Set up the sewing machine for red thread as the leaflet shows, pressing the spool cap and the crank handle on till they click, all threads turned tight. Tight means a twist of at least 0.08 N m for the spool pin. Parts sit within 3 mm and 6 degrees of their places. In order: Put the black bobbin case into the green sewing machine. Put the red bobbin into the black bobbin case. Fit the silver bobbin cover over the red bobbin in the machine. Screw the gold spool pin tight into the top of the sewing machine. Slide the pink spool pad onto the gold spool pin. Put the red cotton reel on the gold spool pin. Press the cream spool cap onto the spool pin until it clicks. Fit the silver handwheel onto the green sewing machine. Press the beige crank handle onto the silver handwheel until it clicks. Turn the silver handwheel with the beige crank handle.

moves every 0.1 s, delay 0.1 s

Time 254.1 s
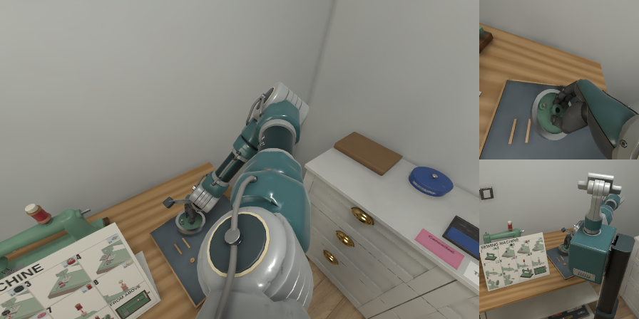C543 R454669352480595475466517593019t515528624i524562625m505562625r490542556l478541551e525557352 E420543

R478494503486508510500
R477494503486507510500
R476494503486507510500
R476494504486507510500
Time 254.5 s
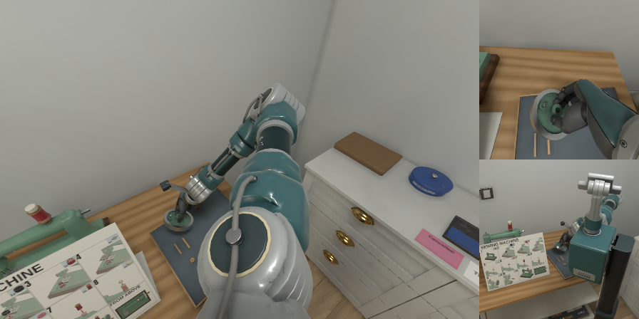C543 R443667353463584459473532591019t514529624i524562625m505562625r490542556l478541551e524557353 E420543

R475493504487507511500
R475492504487507511500
R476493503487506510500
R480494503489505508500
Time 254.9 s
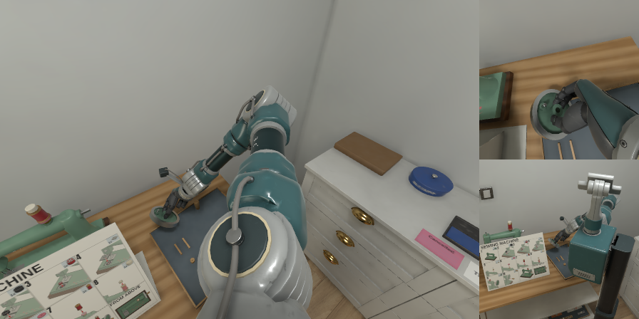C543 R431664355447567448476546585019t514529624i524562625m505563625r490542556l478541551e519559353 E420543

R483495502490504507500
R483494502491504507500
R482493503491504507500
R481492503491504507500
